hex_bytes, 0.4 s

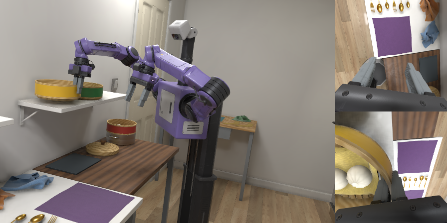R -405 219 1466, -4 99 -17, 98 1 -19, 9. L -116 208 1293, -26 95 -15, -80 -13 58, 64. Base. Camera 1457, 2 18 98, 99 -11 0

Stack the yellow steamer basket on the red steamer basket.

806972601800806751FFF800800800800800800509800800800
